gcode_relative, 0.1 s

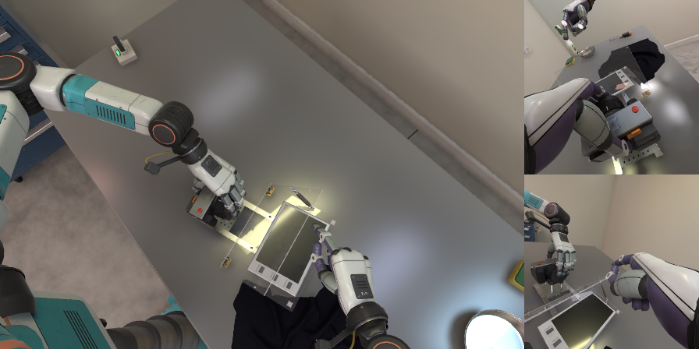R 459 -151 206, -10 57 -82, 70 62 35, 0, tips 33 78 94, 29 110 115, 5 29 74, -8 26 69, -19 29 65. L 385 106 121, -24 -9 -97, -34 94 0, 87, tips 15 4 123, 21 -101 120, 4 -95 123, -13 -96 120, -28 -95 102. Camera 362 -181 886, 18 32 -93, 76 -64 -8

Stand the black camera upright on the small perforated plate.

T2 G91 G1 X0.3 Y-0.1 Z-3.8 A0.0 B0.0 C0.0 S71.6
